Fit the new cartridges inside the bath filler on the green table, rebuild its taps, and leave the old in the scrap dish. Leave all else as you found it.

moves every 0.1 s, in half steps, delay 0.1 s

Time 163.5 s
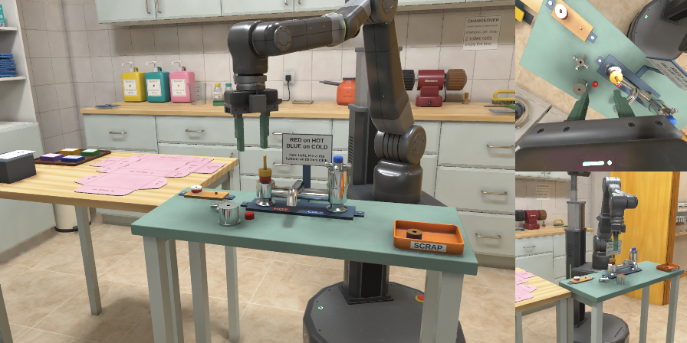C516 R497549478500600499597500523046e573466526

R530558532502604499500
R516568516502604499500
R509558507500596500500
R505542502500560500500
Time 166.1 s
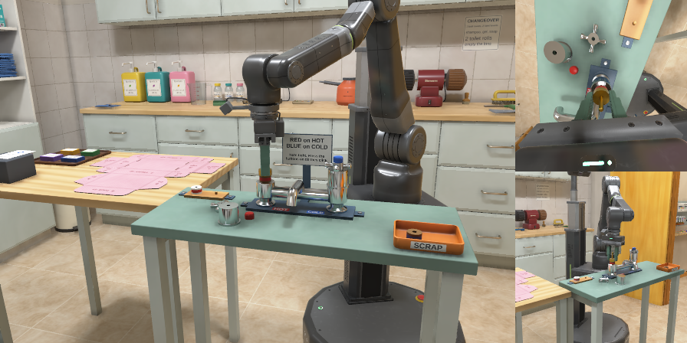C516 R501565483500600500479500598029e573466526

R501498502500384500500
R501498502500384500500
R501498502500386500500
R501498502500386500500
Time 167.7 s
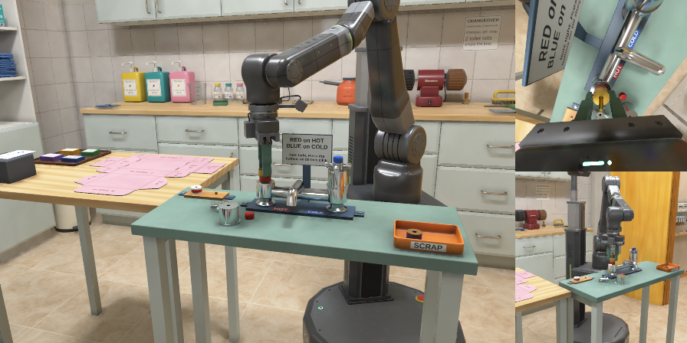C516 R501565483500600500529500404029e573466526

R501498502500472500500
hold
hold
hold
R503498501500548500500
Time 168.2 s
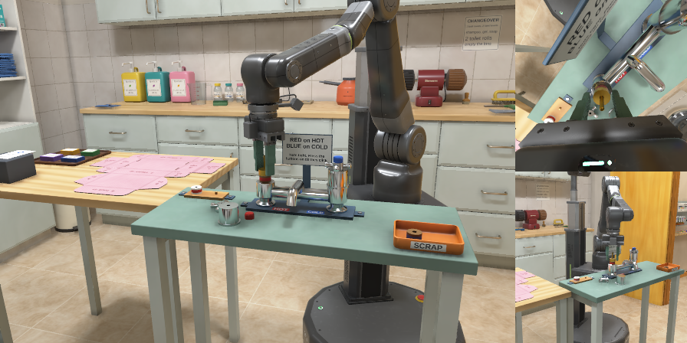C516 R501565483500600500548500412040e573467526

R503500501500596500500
R503500501500616500500
R502498499500616500500
R502498499500616500500
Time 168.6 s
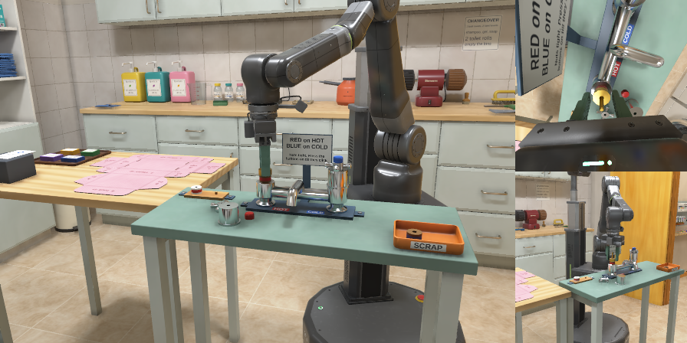C516 R501565483500600500495500400040e573466526

R501498502500616500500
R501500502502616499500
R503500501502616499500
R502500499500616500500
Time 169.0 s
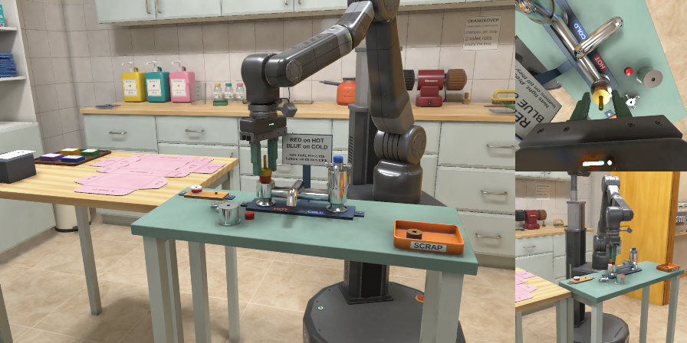C516 R501565483501600500415500447040e572467526

R503498501500616500500
R503498501500618500500
R503498501500618500500
R501498502500616500500
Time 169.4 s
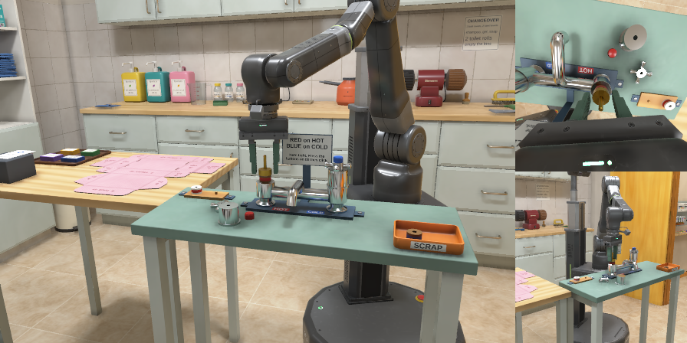C516 R501565483500600500404500530040e573466526

R501498502500616500500
R502498499500616500500
R502500499500616500500
R503500501500616500500
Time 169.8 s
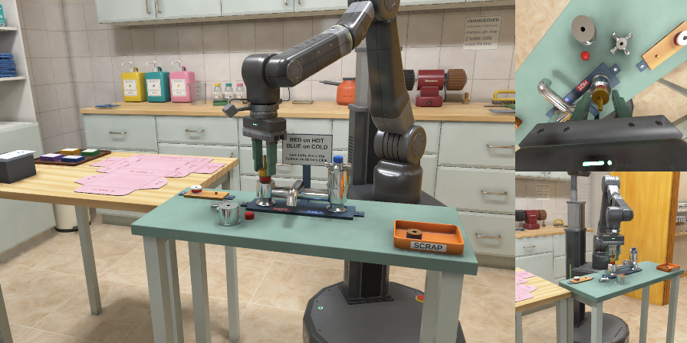C516 R501565483500600500450500587040e573466526

R501498502500616500500
R503498501500616500500
R503498501500618500500
R503500501500618500500
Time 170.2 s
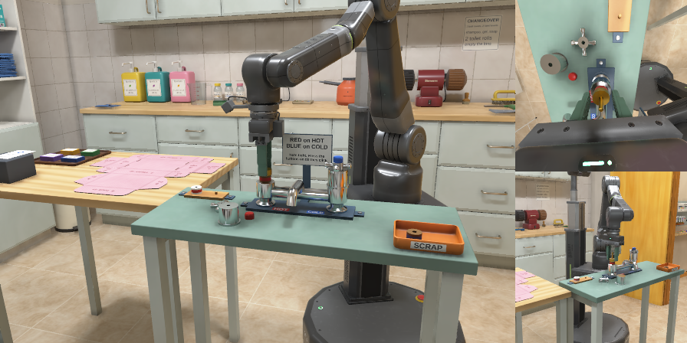C516 R501565483500600500532500595040e573466526

R500498500500608500479
R500498500500568500500
R503498501500526500500
hold
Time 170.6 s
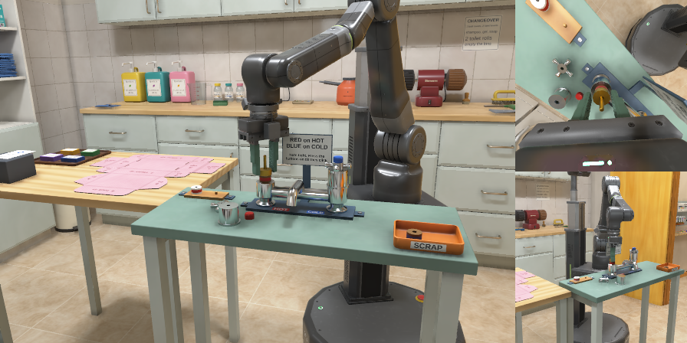C516 R501565483500600500587500550030e573466526

R502500499500492500500
R502500499500452500500
R502500499498408501500
R503500501498388501500
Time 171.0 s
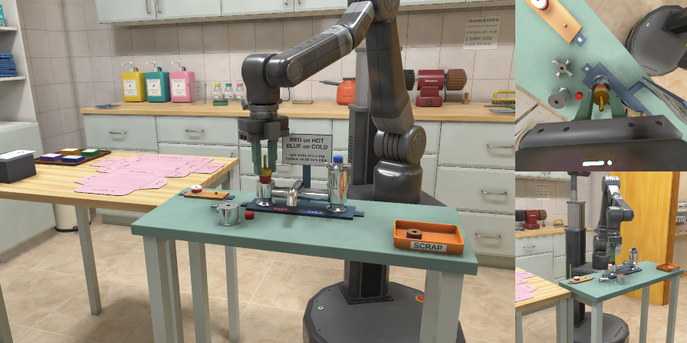C516 R501565483500600500574500567029e573466526

R503498501500384500500
R503498501500384500500
R503498501500384500500
R503500501500384500500
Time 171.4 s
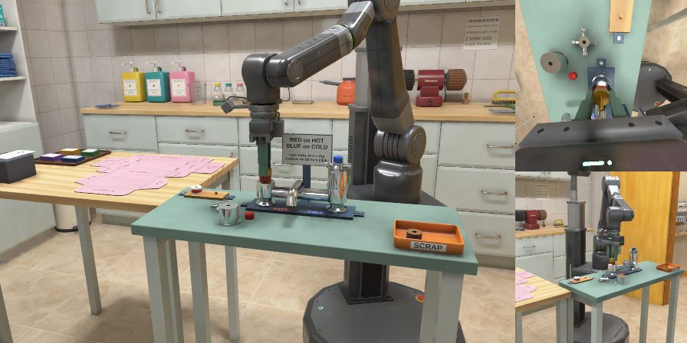C516 R501565483500600500499500600029e573466526

R503500501500382500500
R503500501499382498500
R503500501499384498500
R503500501499384498500
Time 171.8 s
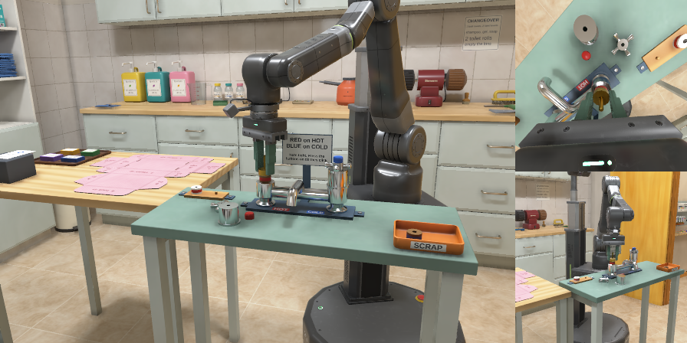C516 R501565483500600500423500564029e573466526

R501500502499384498500
R501500502499384498500
R501500502500384500500
R501498502500382500500
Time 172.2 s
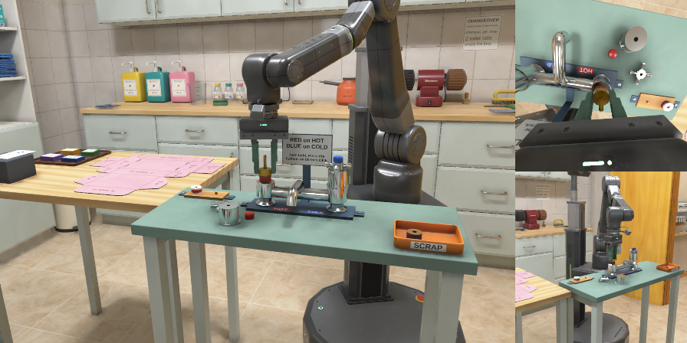C516 R501565483500600500401500485029e573466526

R501498502500382500500
R501498502500384500500
R501498502500384500500
R501498502500384500500
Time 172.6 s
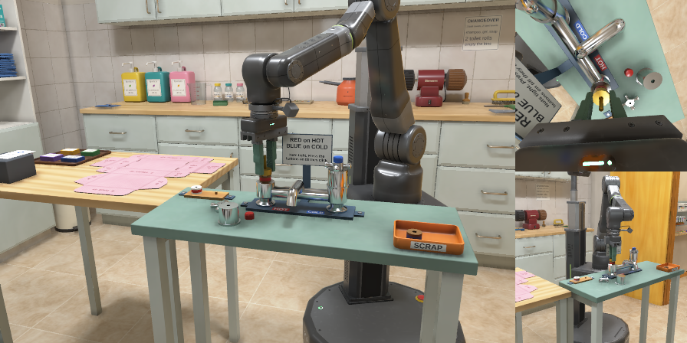C516 R501565483500600500447500415029e573466526

R501498502500384500500
R501498502500382500500
R501500502500390500511
R501498502500432500500
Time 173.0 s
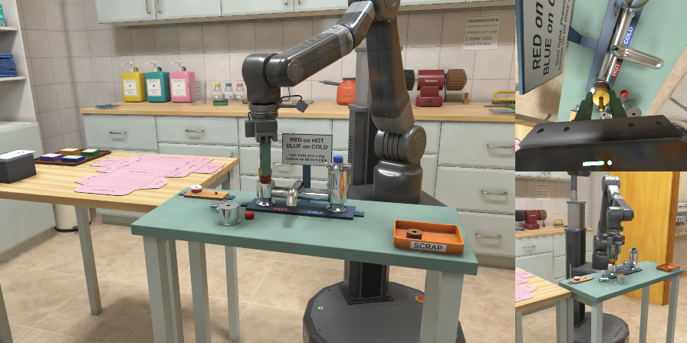C516 R501565483500600500529500404029e573466526

R501498502500474500500
hold
hold
hold
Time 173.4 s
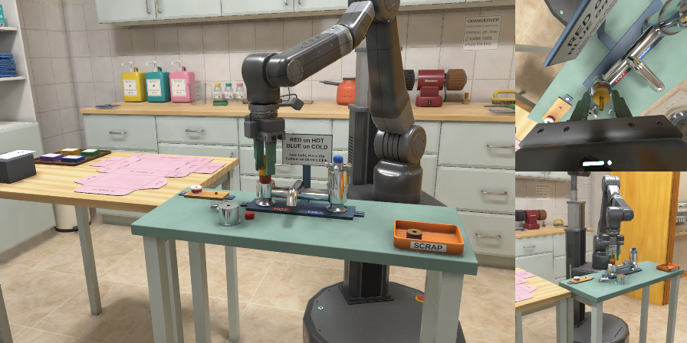C516 R501565483500600500548500412040e573466526

hold
hold
R500500500500548500500
R500500500500596500500
R503500501500616500500
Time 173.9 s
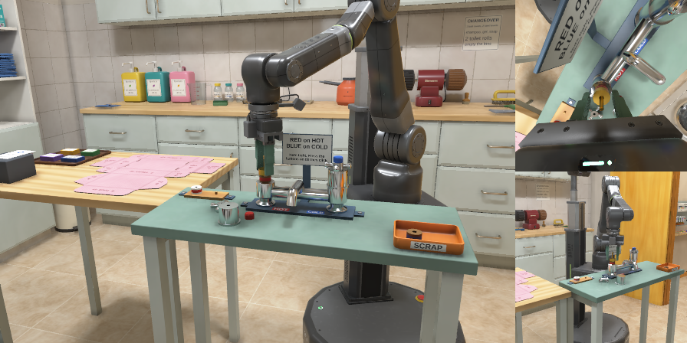C516 R501565483500600500527500404040e573466526

R503498501500616500500
R503498501500616500500
R502498499500616500500
R502498499500616500500
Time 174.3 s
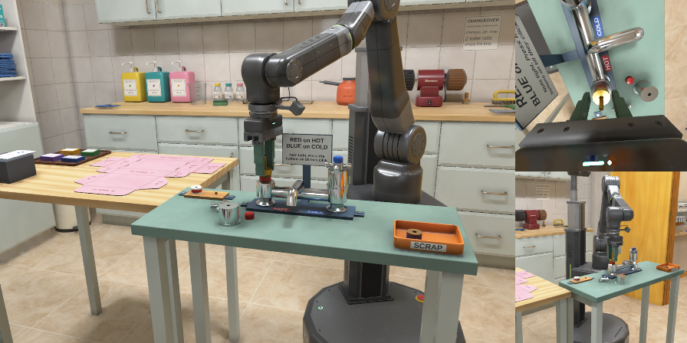C516 R501565483500600500445500417040e573466526

R501498502500616500500
R501500502500616500500
R503500501500616500500
R503498501500616500500
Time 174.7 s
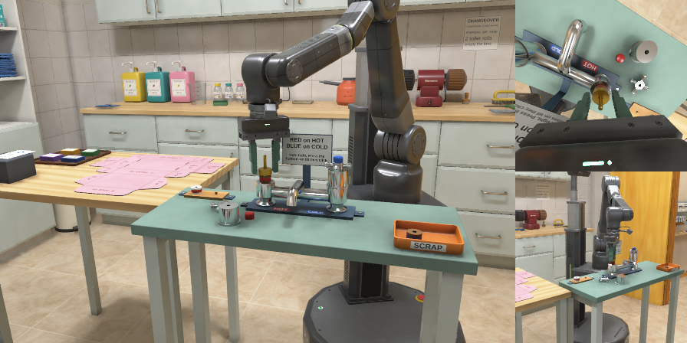C516 R501565483500600500400500497040e573466526

R503498501500618500500
R503498501500618500500
R502500499500616500500
R500500500500616500500
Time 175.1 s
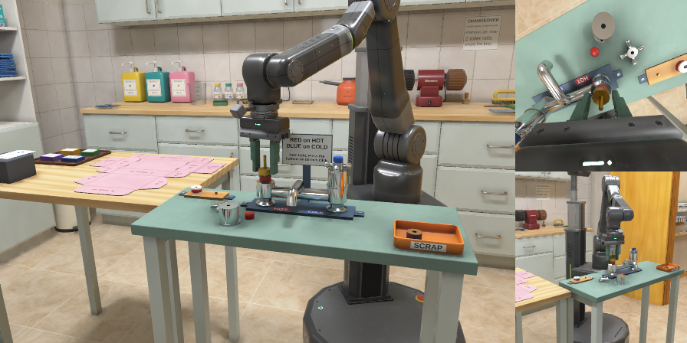C516 R501565483499600500433500574040e573466526

R501498502500616500500
R501498502500616500500
R503498501500616500500
R503500501500616500500
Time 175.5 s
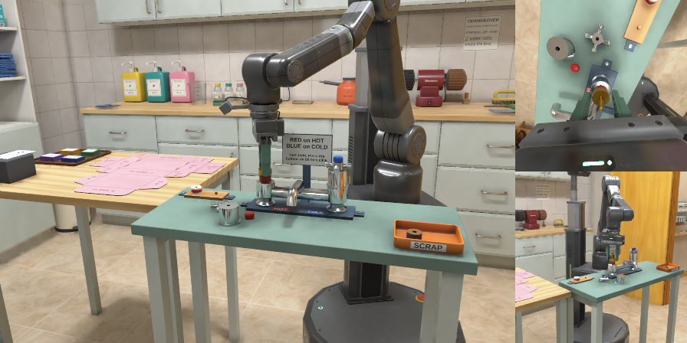C516 R501565483500600500512500599040e573466526

R503498501500618500500
R503498501500618500500
R500498500498608501479
R500500500498568501500
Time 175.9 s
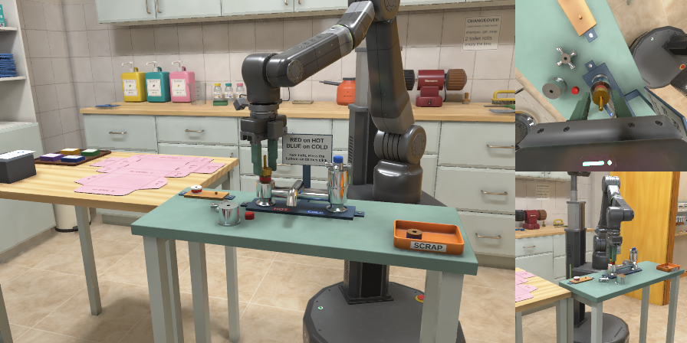C516 R501565483500600501576500565040e573466526

R503500501500526500500
hold
hold
hold
R502498499500492500500
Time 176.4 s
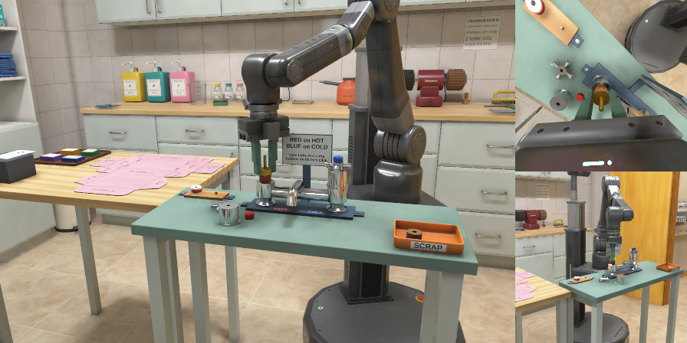C516 R501565483500600500588500548029e573466526

R502498499500452500500
R502498499500410500500
R503498501500388500500
R503498501500384500500
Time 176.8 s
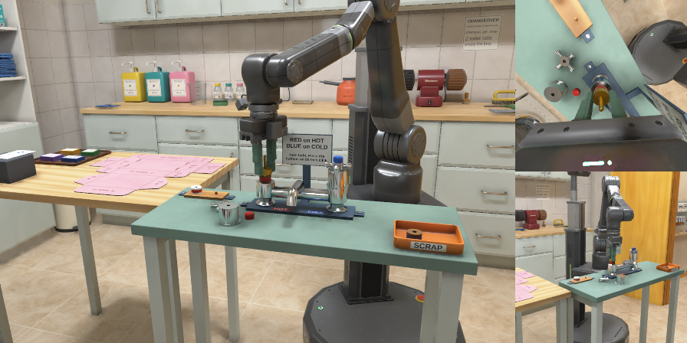C516 R501565483500600500559500581029e573466526

R503498501500384500500
R503498501500384500500
R503498501500382500500
R503498501500382500500
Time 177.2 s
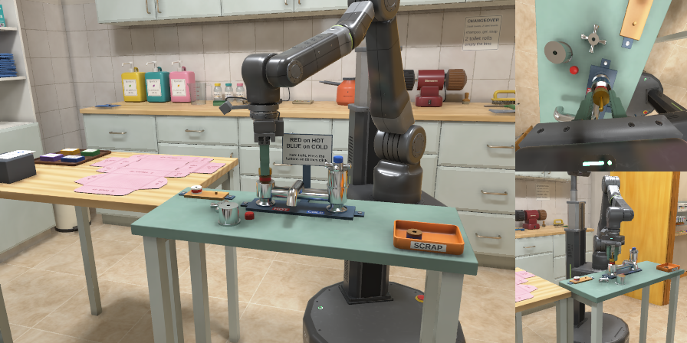C516 R501565483500600500478500597029e573466526

R503498501500384500500
R503498501500384500500
R503498501500384500500
R501498504500384500500
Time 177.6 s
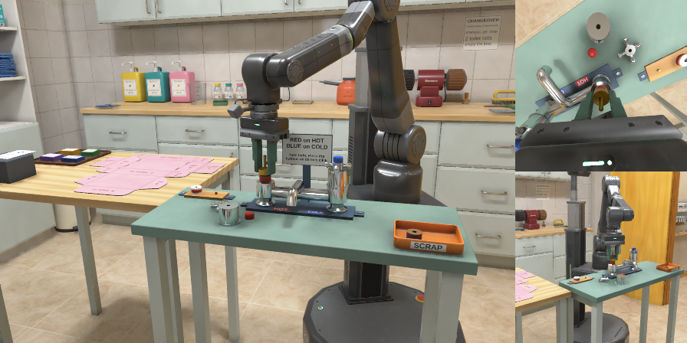C516 R501565483500600500412500547029e573466526

R501498504500382500500
R501498504500382500500
R501498502500384500500
R501498502500384500500
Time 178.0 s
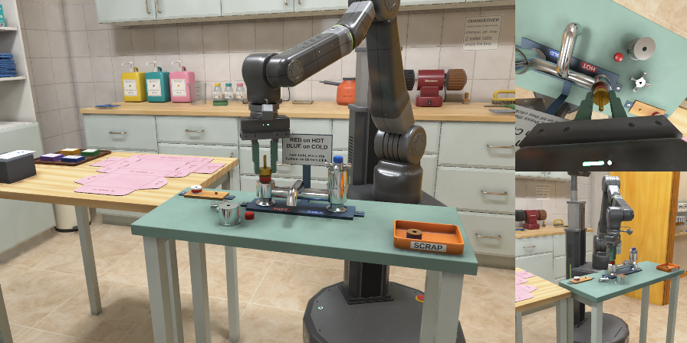C516 R501565483500600500407500463029e573466526

R501498502500384500500
R501498502500384500500
R501498502500384500500
R501498502500382500500
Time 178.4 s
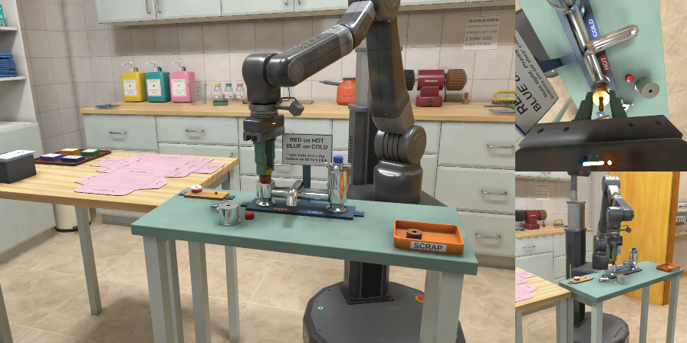C516 R501565483500600500466500406029e573466526

R501498502500382500500
R501498502500392500511
R501498502500432500500
R501498502500474500500
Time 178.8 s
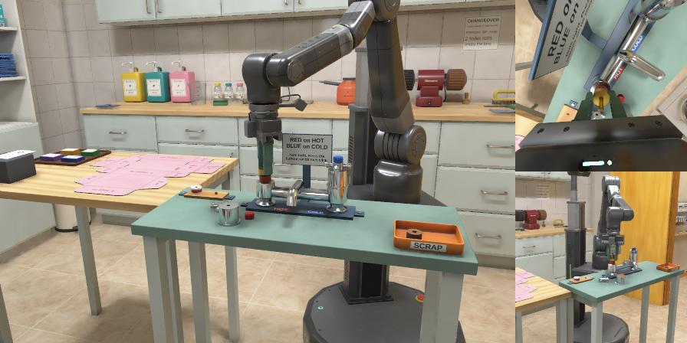C516 R501565483500600500538500407029e573466526

hold
R500498500
hold
hold
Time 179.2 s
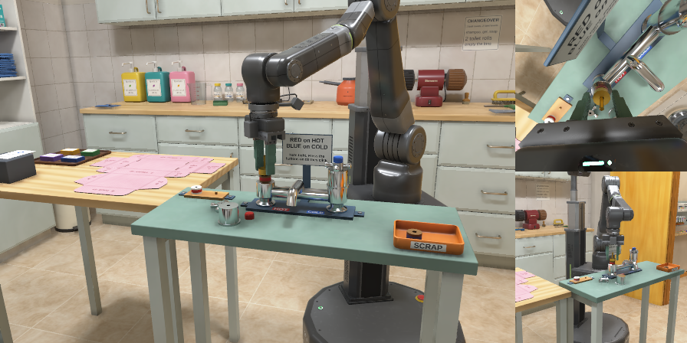C516 R501565483500600500548500412040e573466526

R503498501
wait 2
R501500502500548500500
R501500502500594500500
R503498501500614500500
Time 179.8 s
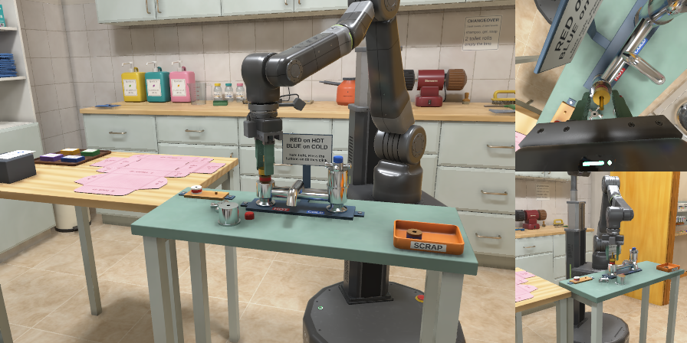C516 R501565483500600500516500401040e573466526

R502498499500616500500
R502498499500616500500
R503500501500616500500
R503498501500616500500
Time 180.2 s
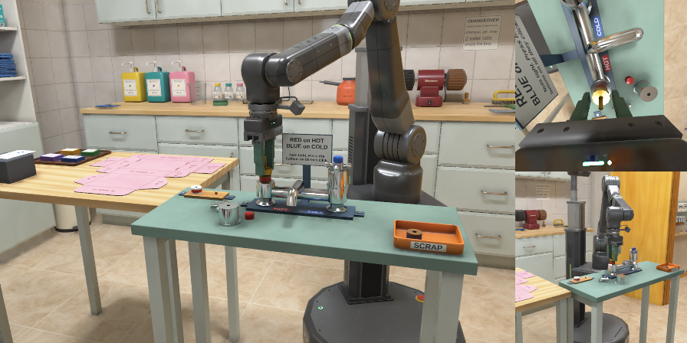C516 R501565483500600500437500423040e573466526

R503498501500618500500
R500498500500618500500
R501500502500616500500
R503500501500616500500
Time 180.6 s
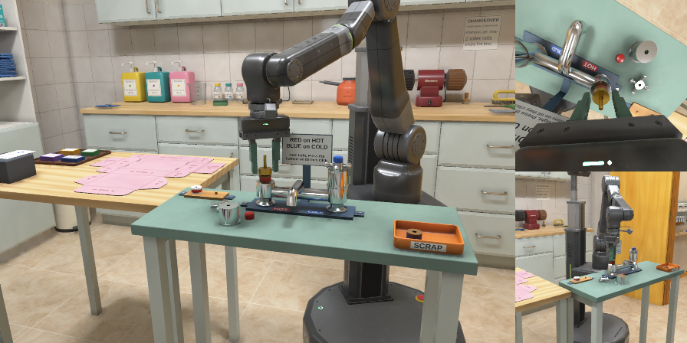C516 R501565483500600500400500498040e573466526

R503498501500616500500
R502498499500616500500
R501498502500616500500
R503498501500616500500
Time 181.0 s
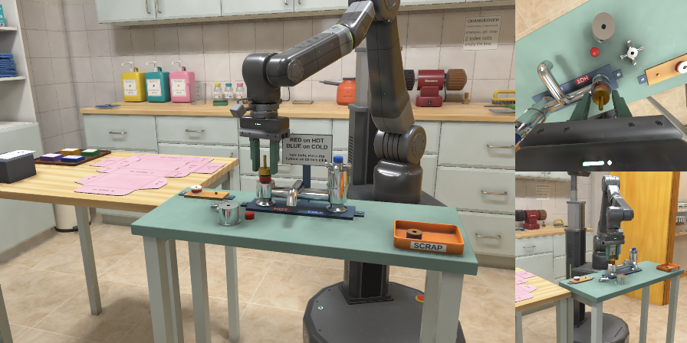C516 R501565483499600500425500566040e573466526

R503498501500618500500
R503500501500618500500
R501500502500616500500
R501498502500616500500
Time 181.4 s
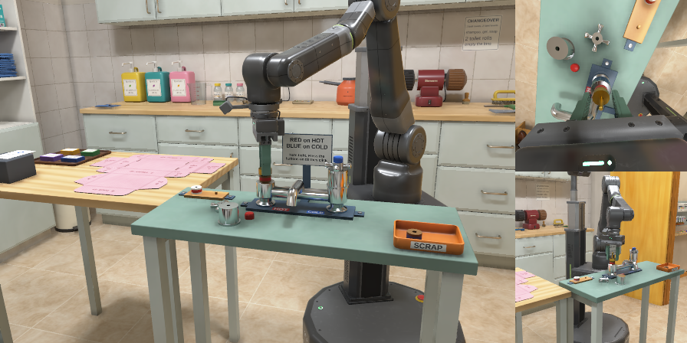C516 R501565483500600500512500599040e573466526

R500498500500616500500
R502498499498616501500
R503500501498608501479
R503498501500570500500
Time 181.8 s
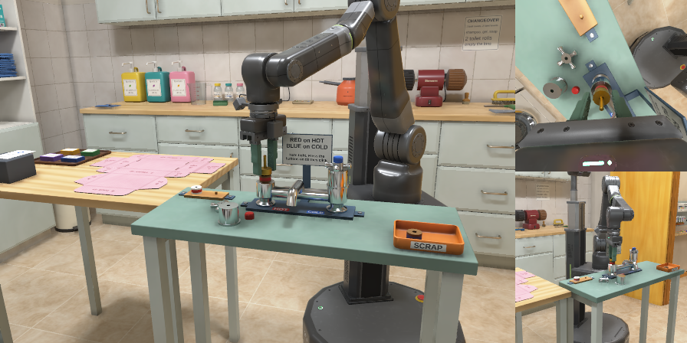C516 R501565483500600500581500558040e573466526

hold
R502498499500504500500
R502498499500492500500
R502498499500452500500
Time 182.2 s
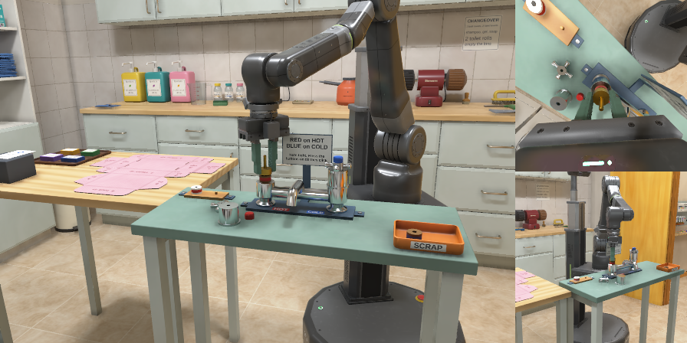C516 R501565483500600500587500550029e573466526

R502498499500408500500
R503498501500388500500
R503498501500384500500
R503498501500384500500
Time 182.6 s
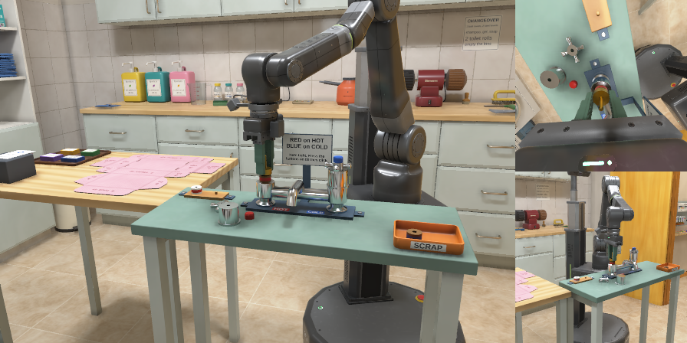C516 R501565483500600500530500595029e573466526

R503498501500384500500
R503498501500382500500
R503498501500382500500
R503498501500384500500
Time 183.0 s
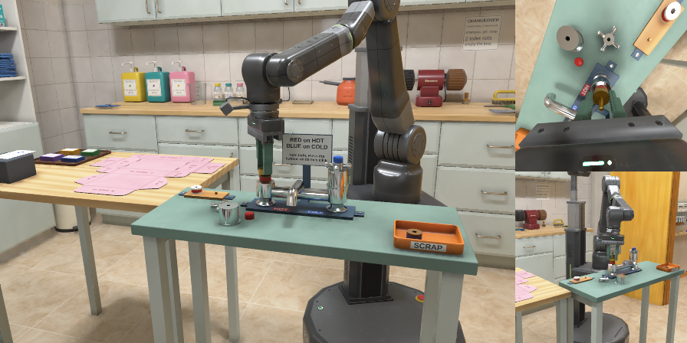C516 R501565483500600500448500585029e573466526

R503498501500384500500
R503498501500384500500
R501498504500384500500
R501498504500382500500
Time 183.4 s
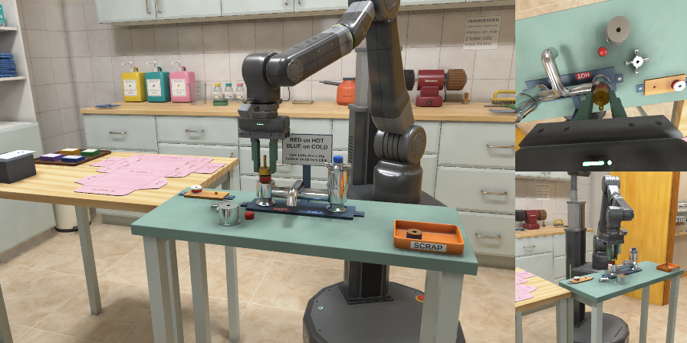C516 R501565483500600500401500517029e573466526

R501498504500382500500
R501498502500384500500
R501498502500384500500
R501498502500384500500
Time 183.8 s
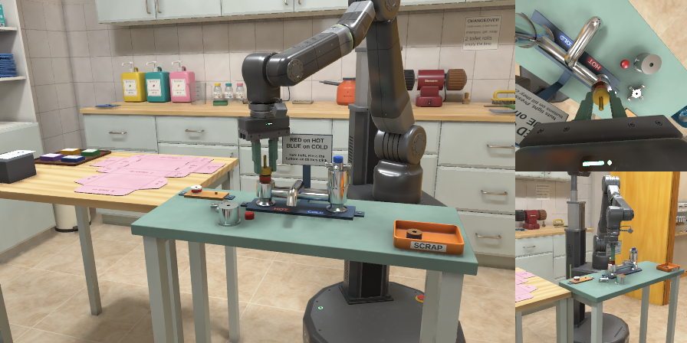C516 R501565483500600500423500436029e573466526

R501498502500384500500
R501498502500382500500
R501498502500382500500
R499498503500384500500
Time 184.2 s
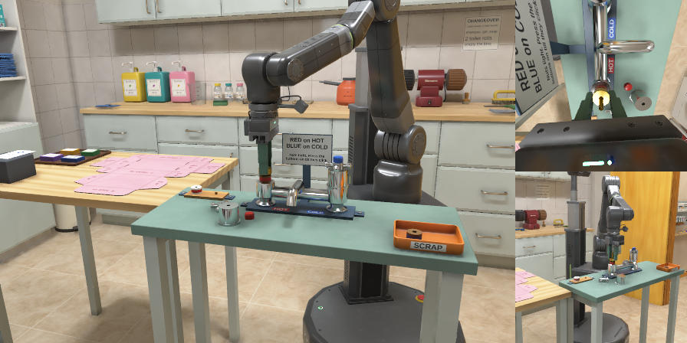C516 R501565483500600500498500400029e573466526

R499498503500392500511
R501498502500430500500
hold
hold
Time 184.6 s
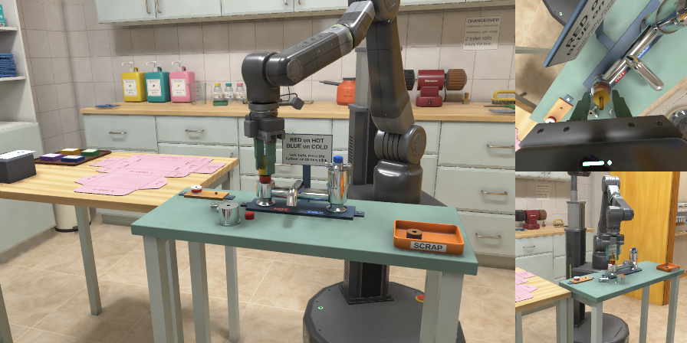C516 R501564483500600500548500412040e573466526

hold
hold
R500498500500546500500
R500498500500594500500
R503500501500614500500
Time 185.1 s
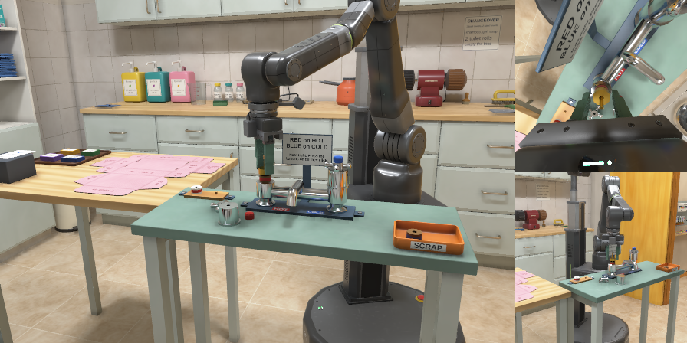C516 R501564483500600500527500404040e573466526

R503500501500614500500
R503498501500614500500
R500498500500616500500
R503500501500616500500
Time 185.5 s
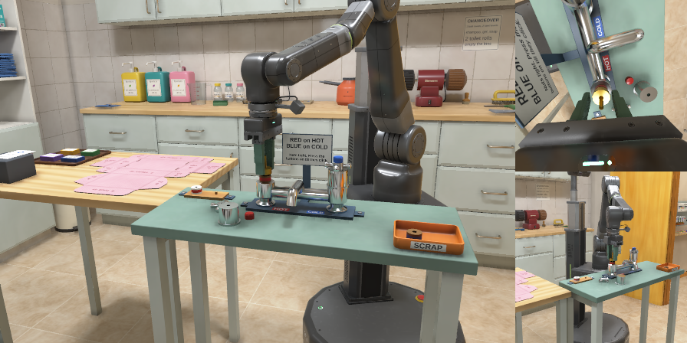C516 R501564483501600500446500416040e573466526

R503500501500614500500
R503498501502614499500
R500498500502616499500
R500498500500616500500
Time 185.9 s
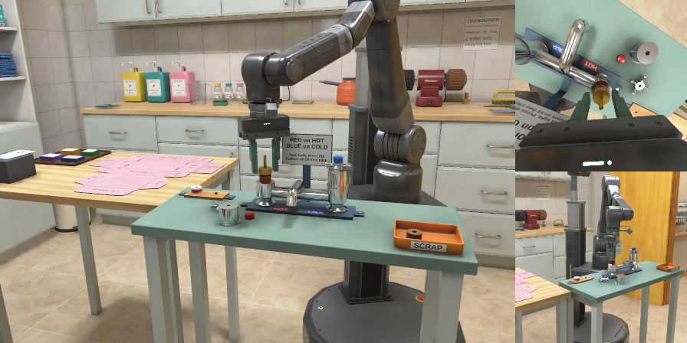C516 R501565483500600500400500495040e573466526

R503498501500614500500
R503498501500614500500
R503500501500616500500
R503500501500616500500
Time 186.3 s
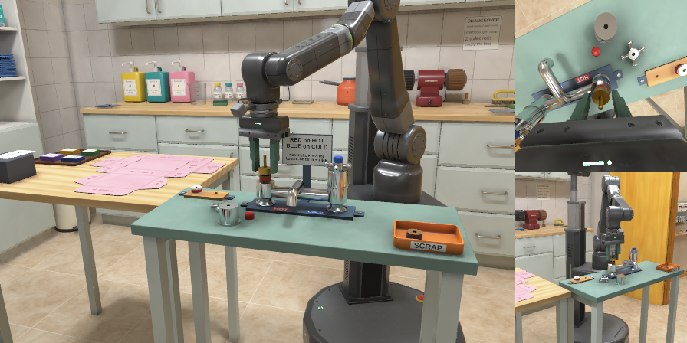C516 R501564483500600500423500564040e573466526

R503498501500614500500
R500498500500614500500
R500498500500616500500
R503500501500616500500
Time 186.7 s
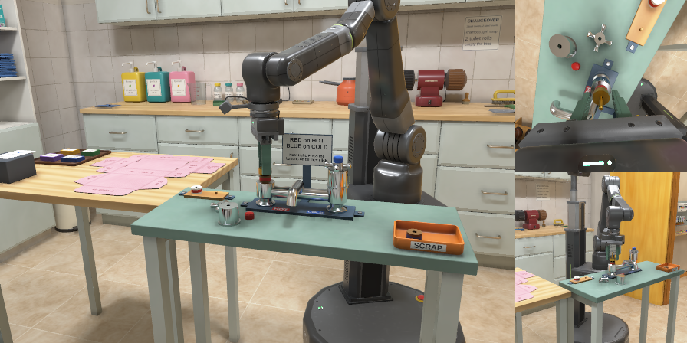C516 R501565483500600500507500600040e573466526

R503498501500614500500
R503498501500614500500
R501498502500616500500
R503500501500616500500
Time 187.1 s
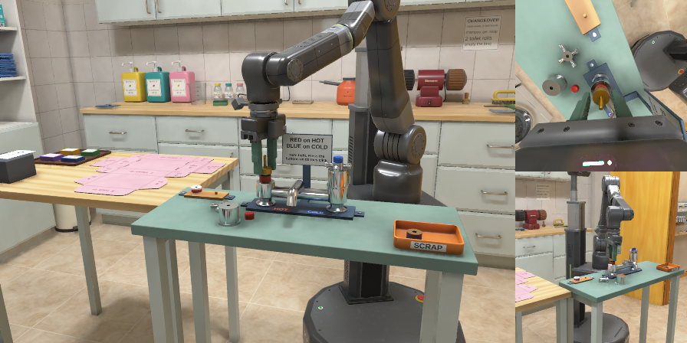C516 R501564483500600500579500561040e573466526

R503498501500614500500
R502498499500614500500
R500496500500608500479
R501498502500568500500
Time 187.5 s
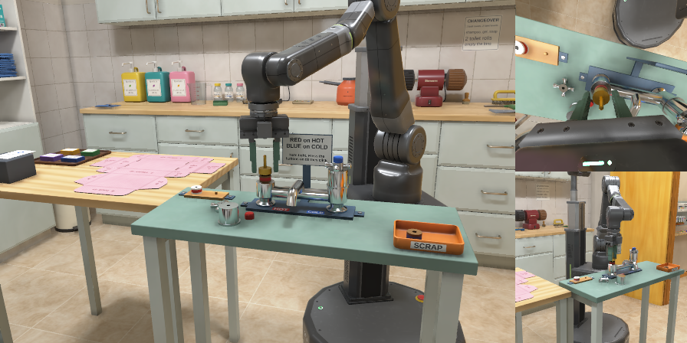C516 R501564483500600500599500483040e573466526

R503500501500526500500
hold
hold
hold
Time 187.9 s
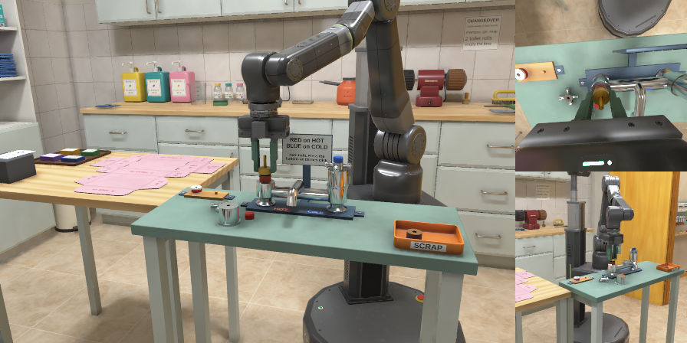C516 R501564483500600500596500472029e573466526

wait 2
R501500502500452500500
R501500502500406500500
R501500502500386500500
R501498502500386500500
